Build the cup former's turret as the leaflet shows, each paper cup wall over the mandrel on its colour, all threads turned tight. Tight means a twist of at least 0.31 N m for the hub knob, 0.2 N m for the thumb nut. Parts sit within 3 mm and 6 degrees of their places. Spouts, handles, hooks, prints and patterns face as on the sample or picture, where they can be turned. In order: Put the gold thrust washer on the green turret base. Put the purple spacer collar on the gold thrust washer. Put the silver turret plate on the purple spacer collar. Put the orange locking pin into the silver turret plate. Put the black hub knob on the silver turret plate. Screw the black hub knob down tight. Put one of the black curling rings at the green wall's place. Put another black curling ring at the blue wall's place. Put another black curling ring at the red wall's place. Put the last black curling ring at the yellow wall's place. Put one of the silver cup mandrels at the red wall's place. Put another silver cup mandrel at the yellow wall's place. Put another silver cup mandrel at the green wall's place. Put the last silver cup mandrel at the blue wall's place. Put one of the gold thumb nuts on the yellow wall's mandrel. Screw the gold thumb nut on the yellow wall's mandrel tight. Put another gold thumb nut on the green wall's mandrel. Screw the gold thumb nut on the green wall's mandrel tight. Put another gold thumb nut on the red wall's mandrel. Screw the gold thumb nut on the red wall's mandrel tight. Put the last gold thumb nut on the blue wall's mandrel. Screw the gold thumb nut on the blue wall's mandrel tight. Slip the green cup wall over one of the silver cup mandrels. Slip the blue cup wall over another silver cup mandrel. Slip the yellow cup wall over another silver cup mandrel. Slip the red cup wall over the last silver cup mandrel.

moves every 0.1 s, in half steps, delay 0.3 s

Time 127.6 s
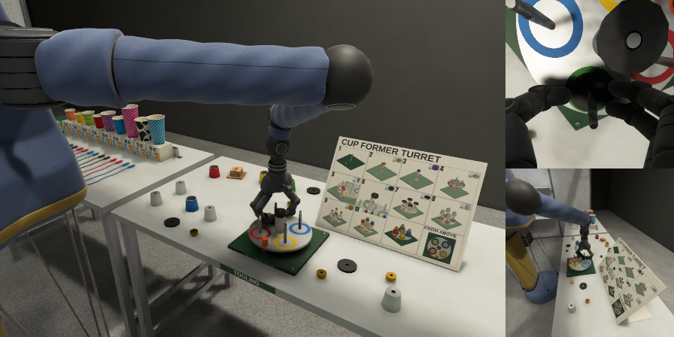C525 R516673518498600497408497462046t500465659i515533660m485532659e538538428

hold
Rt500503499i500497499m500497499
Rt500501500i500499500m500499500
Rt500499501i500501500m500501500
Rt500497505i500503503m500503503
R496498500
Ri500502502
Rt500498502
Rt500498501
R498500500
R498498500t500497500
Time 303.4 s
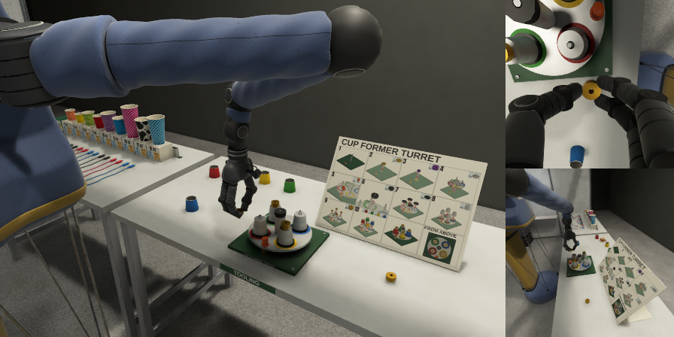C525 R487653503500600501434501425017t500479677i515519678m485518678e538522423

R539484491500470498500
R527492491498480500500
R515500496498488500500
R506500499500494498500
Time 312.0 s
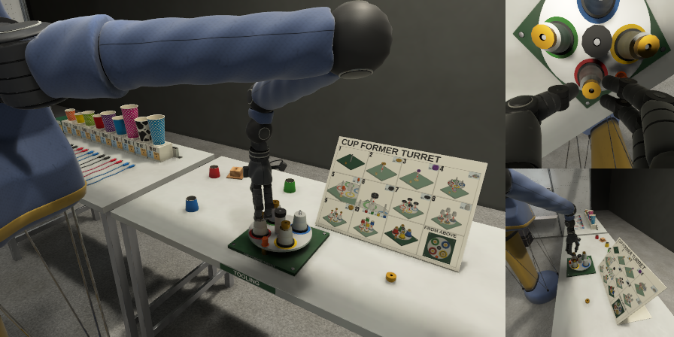C525 R502654499500600501529501404031t500473676i515526678m485526678e538520410

R496498498500402500500
R496496498500402500500e500492498
R496498498500404500500
R496498498500406498500
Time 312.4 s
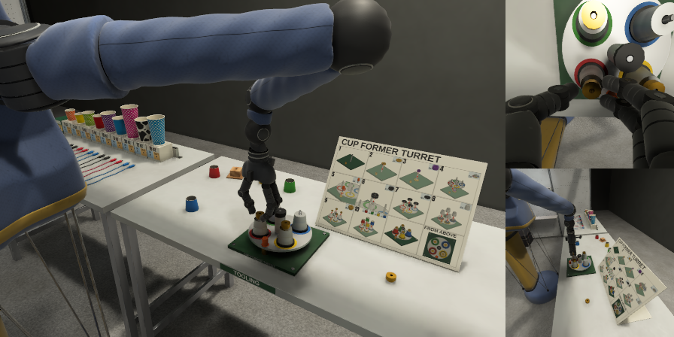C525 R501654499500600501585500447031t500473676i515526678m485526678e538518411

R497500496500436498500
R498496498500474500500
hold
hold
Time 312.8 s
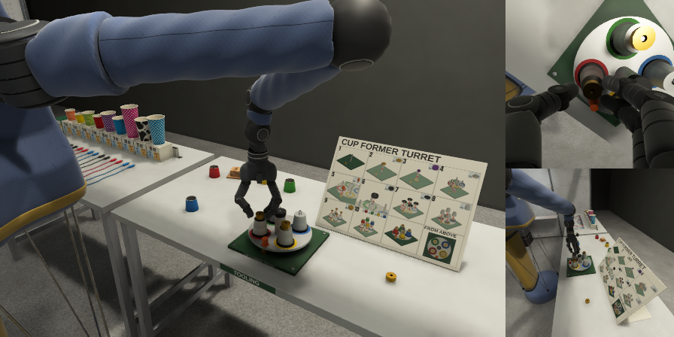C525 R501654498501600501599499513031t500473676i515526678m485526678e538517412

Rt500502500i500499500m500498500
R496498501500502500500t500504500i500496500m500495500e501510492
R496498500500504500500t500504500e501516490
R498498500500506500500t500504500i500496500m500495500e499522490
R498496500500514500500t500504500i500496500m500495500e499516494
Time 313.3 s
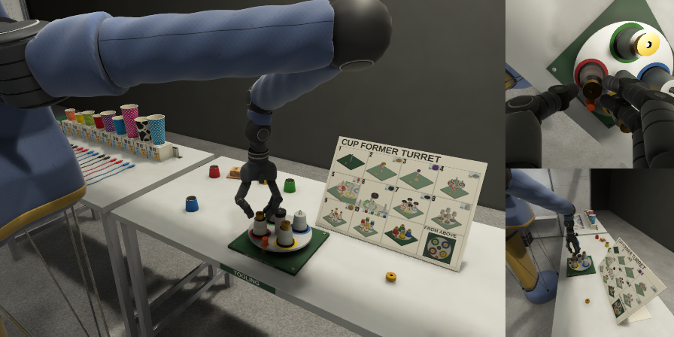C525 R501654498500600501598500518030t500474676i515526678m485526678e538517411

R496498500500526500500t500504500i500496500m500499500
R496494501500554500500t500499500i500501500
R496496501500582500500t500504498i500498499m500496498
R498496502500596500500t500508497i500494498m500492497e500506496
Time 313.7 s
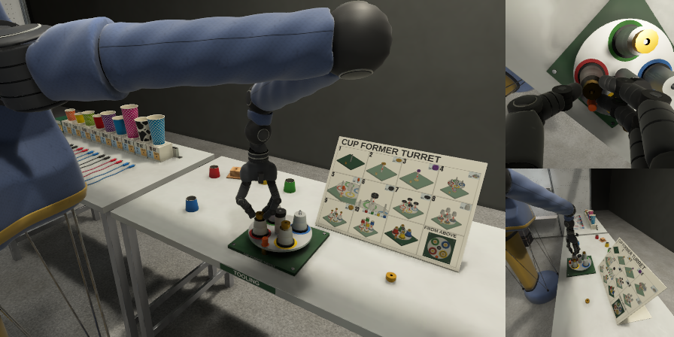C525 R501654498500600500599500510021t500478677i515522678m485521678e538520410

R498498502500598500500t500511496i500491497m500490497
R498496504500598500500
R498496502500598500500m500491497
R498498502500596498500e500506498
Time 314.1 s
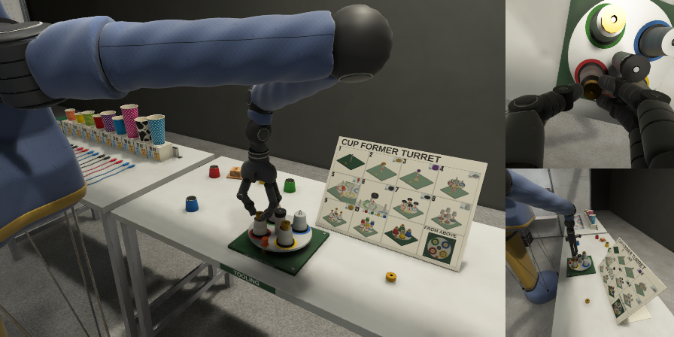C525 R501654499500600500588500453018t500480676i515520678m485520678e538521410

R498498502500596498500
R498496502500598500500
R498496502500598500500e501508492
R498496502500600500500
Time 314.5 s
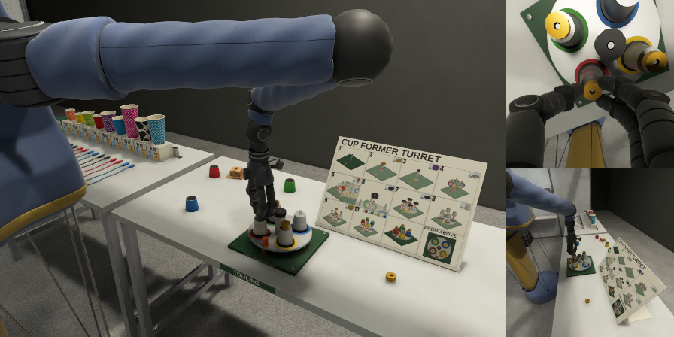C525 R502654499501600501535500406017t500481676i515520677m485520678e538523410

R498496502500598500500
R498496500502596500500
R498496500502598500500e497504490
R498496500500598500500
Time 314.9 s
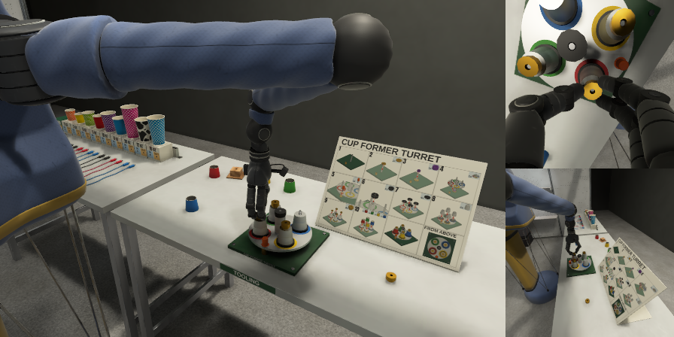C525 R502655499500600500464500407017t500481676i515520677m485520678e538524409

R498496502500598500500
R498496502500596500500
R498496500500596500500
R498496500500596500500e499492496
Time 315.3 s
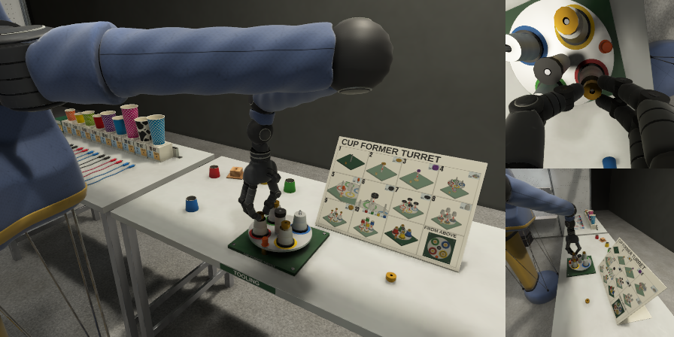C525 R503654499500600500412500453017t500480676i515520677m485520678e538526408

R498496500500596500500
R498496502500598500500
R498496500502598500500
R498496500502598500500
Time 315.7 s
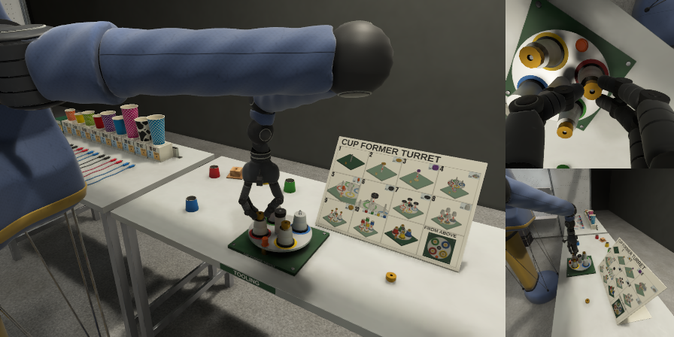C525 R503654498500600500402500522017t500480676i515520677m485520678e538527407

R496496500500598500500
R496496500500598500500
R496496500500600498500
R496496500500598498500
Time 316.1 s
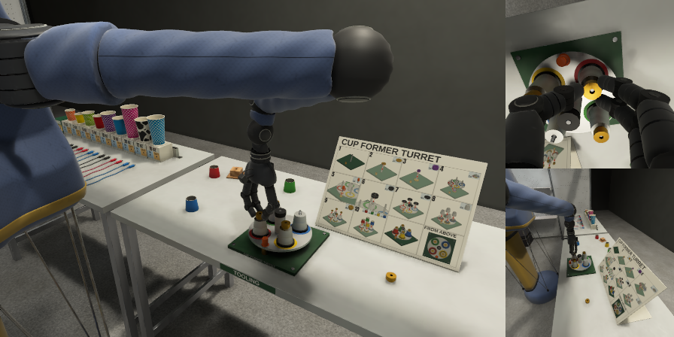C525 R502655498500600500441500580017t500480676i515520677m485520678e538529405

R496496500500598500500e502486502
R496496501502598500500
R496498501500598500500e500498498
R496498500500596500500
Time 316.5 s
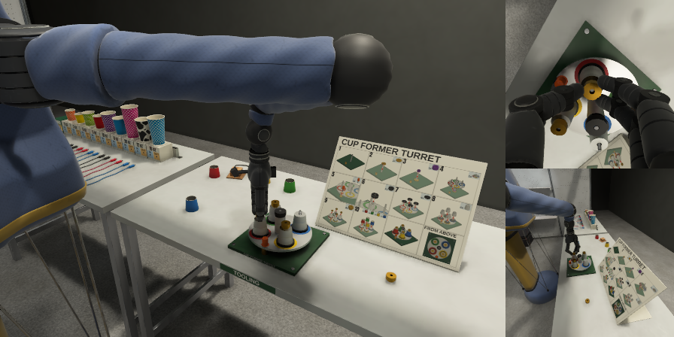C525 R502655497500600500509500600017t500480676i515520677m485520678e538532405

R496496501500586500500e501504494
R496496500500554498500
hold
R498496500500504500500
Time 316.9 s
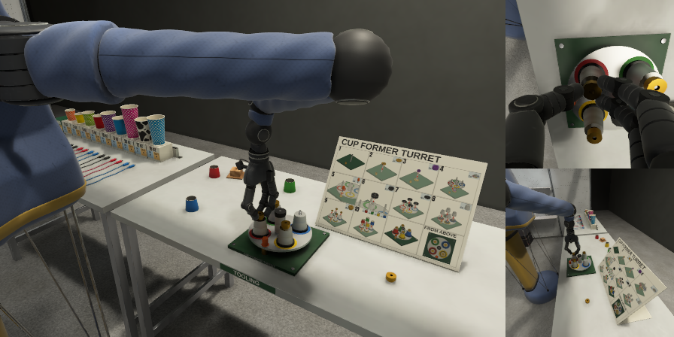C525 R501655498500600500571500570017t500480676i515520677m485520678e538530405

hold
hold
R498496500500496500500t500508497i500495498m500494498
R498496500500492500500t500503499i500498499m500498499
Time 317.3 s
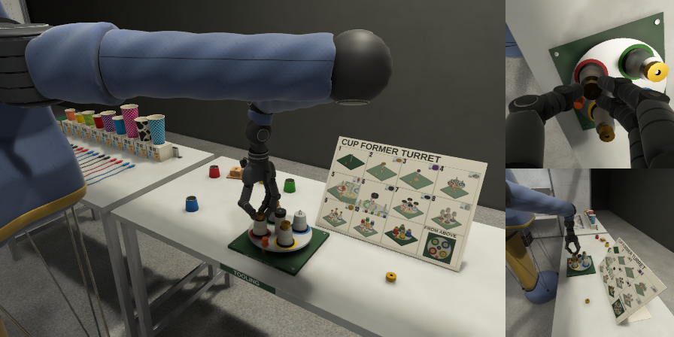C525 R501655498500600500582500557017t500480676i515520677m485519678e538530406

R496494500500488498500t500499500i500501500m500501500
R496492500500478498500t500498500i500502500m500502500
R498494500500448500500t500497500i500503500m500503500
R498494498500418500500t500496500i500503500m500504500e501494492
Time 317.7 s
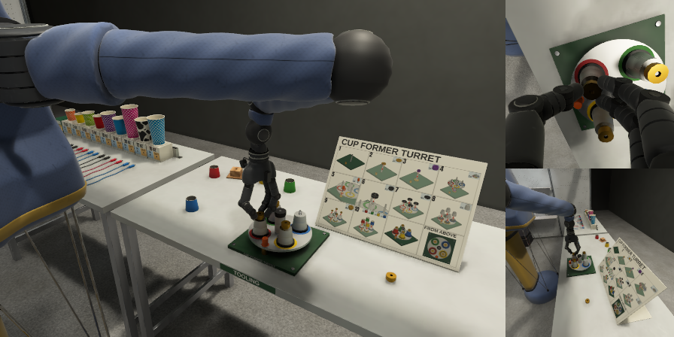C525 R501655498500600500580500560019t500479676i515520677m485520678e538530405

R498496498500404500500
R500496500500404500500e501494494
R500496498500402500500t500498500i500501500
R500496500500402500500i500501500m500501500e500494496
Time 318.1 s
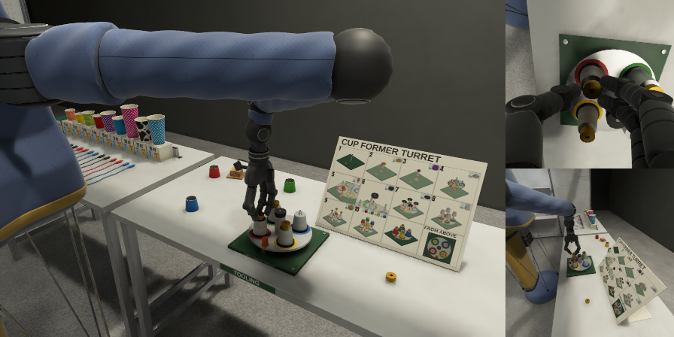C525 R501654498500600500547500588026t500476676i515524678m485524678e538530405

R498498500500402500500i500501500
R500498500500402498500e500492500
R500498500500404498500i500501500
R500496502500404500500
